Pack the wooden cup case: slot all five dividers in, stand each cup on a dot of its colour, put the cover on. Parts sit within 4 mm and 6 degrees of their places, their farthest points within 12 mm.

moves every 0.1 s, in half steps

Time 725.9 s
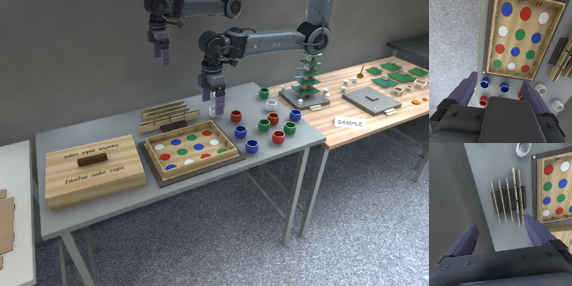C537 R445627561500600500545500411094e516585616 L498638486500600500456500590094e583588516

hold
R500494500 L500494500
R500480500e500482500 L500480500e500482500
R500464500e500464500 L500464500e500464500
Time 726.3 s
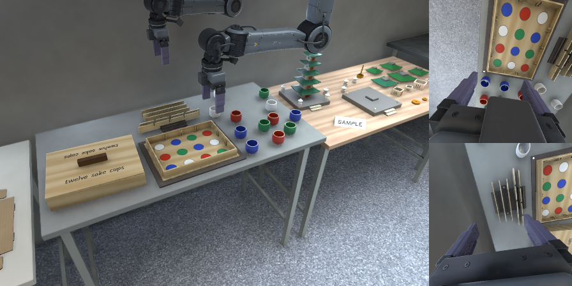C537 R445624561500600500545500410094e516584616 L498634486500600500456500590094e583587516

R499458498e500456500 L498458499e500456500
R500464500e500458500 L500464500e500458500
R500476500e500470500 L500476500e500470500
hold
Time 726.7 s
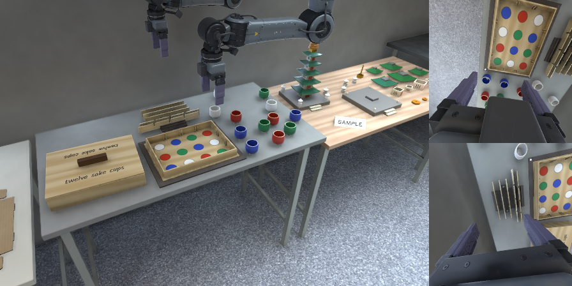C537 R445617561500600500545500410094e516575616 L498628486500600500456500590094e583578516

hold
R500498500
hold
hold
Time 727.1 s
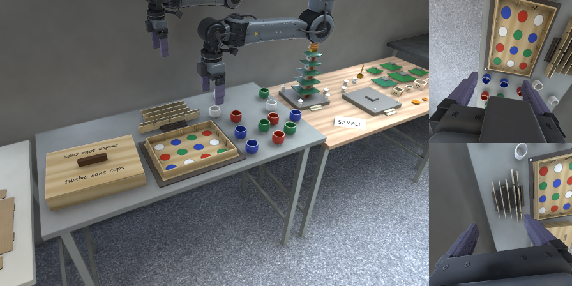C537 R445617561500600500545500410094e516575616 L498628486500600500456500590094e583578516

B501502502
B504509510
R501500498 L501498496 B510520523
B515532536
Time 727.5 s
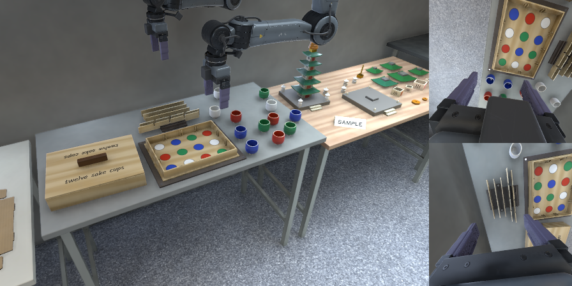C537 R446617549500600500549500413094e515575610 L503628477500600500451500587094e585578512

B519542547
B522550555
B525555560
B525557562
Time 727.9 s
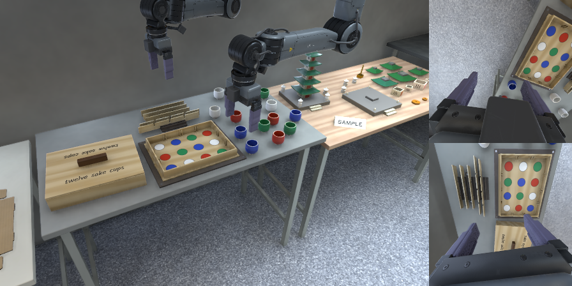C537 R455617504500600500563500422094e512575578 L523628442500600500437500578094e598578493

L500500500 B524556562
B523552558
B521546551
B517538542
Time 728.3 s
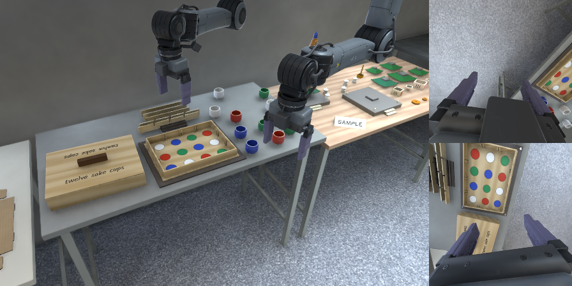C537 R471617461500600500575500434094e515575543 L548627412500600500425500566094e614578474

B512527531
B507515518
hold
hold
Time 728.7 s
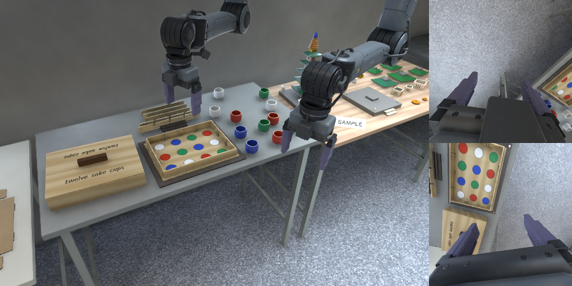C537 R477617451500600500578500438094e517575531 L556628405500600500422500562094e621578469

hold
hold
hold
hold
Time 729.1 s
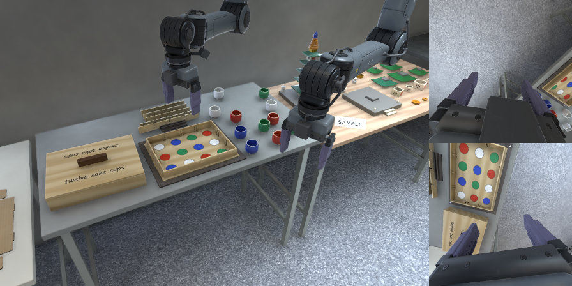C537 R476617451500600500578500438094e517575531 L556628406500600500422500563094e621578469

R496510515500486500460
R491522531500472500460
R489530540500464500460
R487530540500462500500
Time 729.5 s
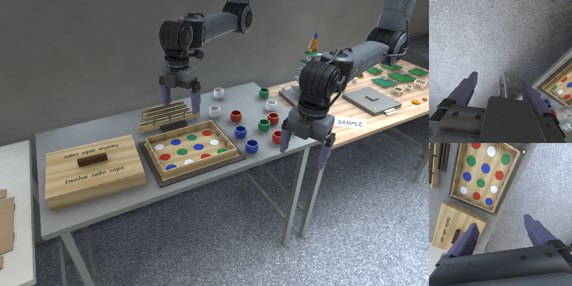C537 R474622458500600500590500456091e520576535 L556628405500600500422500563094e621578469

R487528540500464500500
R487528540500464500460
R486530542500462500460
R487530540500462500460
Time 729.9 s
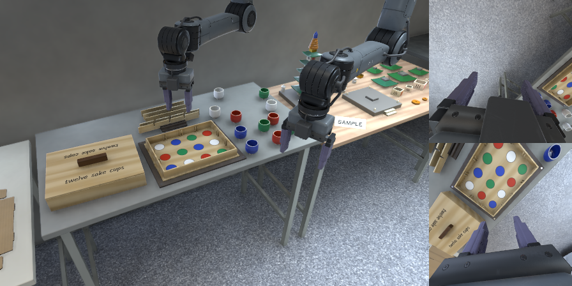C537 R472628467500600500599500483051e523577540 L556628405500600500422500563094e621578469

R489528540500462500460
R489530540500462500469
R487530540500464500500
R487528540500464500500
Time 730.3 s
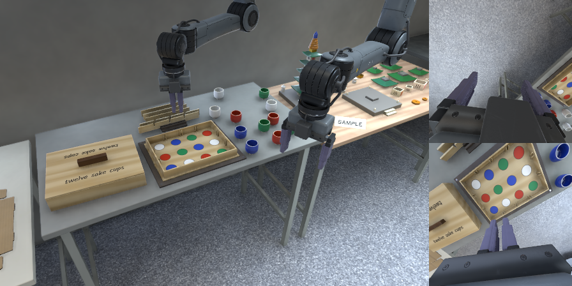C537 R469635476501600500599500512012e525578544 L556628405500600500422500563094e621578469

R486528542500462500500
R486530542499462502500
R487530540501464502500
R487528540502462501500
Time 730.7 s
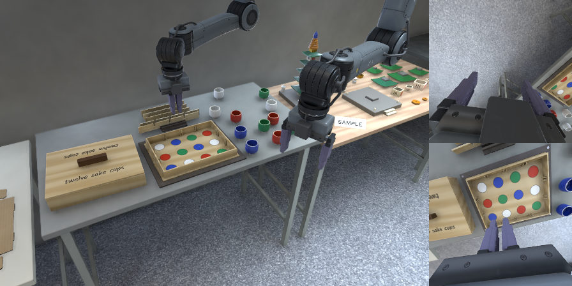C537 R466641485500600500592500540012e526578549 L556628405500600500422500563094e621578469

R487528540500462500500
R489530540500464500500
R489530540500464500500
R487528540500462500500
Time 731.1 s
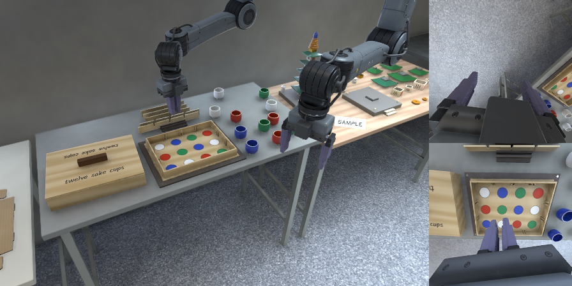C537 R464648494500600500577500564012e524578554 L556628405500600500422500563094e621578469

R486528542500462500500
R486530542500462500500
R487530540500464500500e468494533
R487528540500464500500e463492535
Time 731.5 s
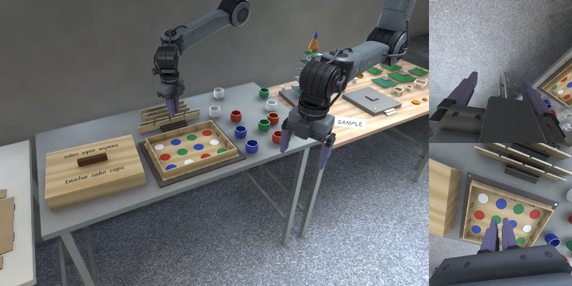C537 R461655503500600500555500583012e519577561 L556628405500600500422500563094e621578469

R487528540500462500500e458488540
R489528540500462500500e458486540
R486528542500462500500
R487530540500464500500
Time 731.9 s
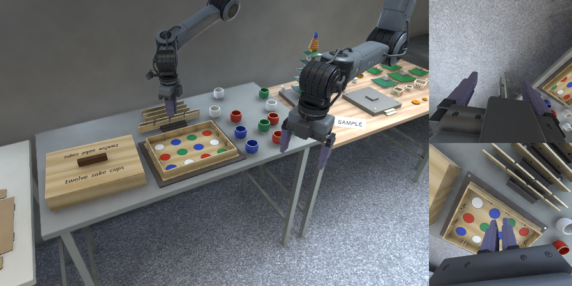C537 R458661512500600500529500596012e510574570 L556628405500600500422500563094e621578469

R487530540500464500500
R487528540498462499500
R487528540500462500500
R489528540500464500500
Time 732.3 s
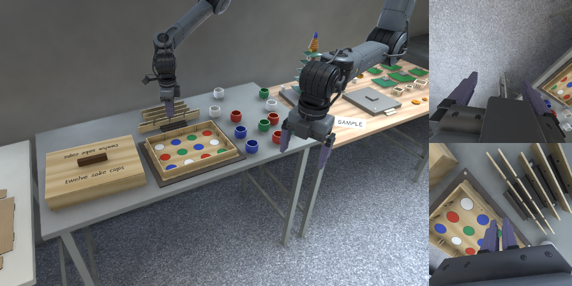C537 R455667521500600500500500600012e502570577 L556628405500600500422500563094e621578469

R489528540500464500500
R486530542500462500500e477484516
R487530540500462500500
R489528539500462500500
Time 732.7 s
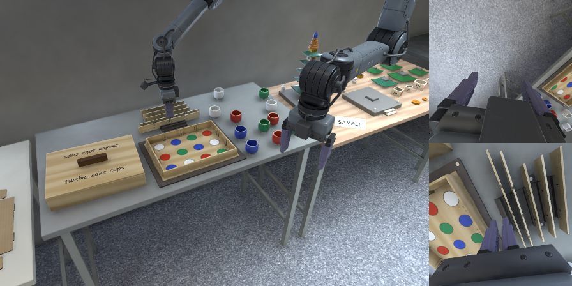C537 R453674530500600500472500596012e496566581 L556628405500600500422500563094e621578469

R487526538500464500500
R488524534500470500500
R493514519500482500500
hold
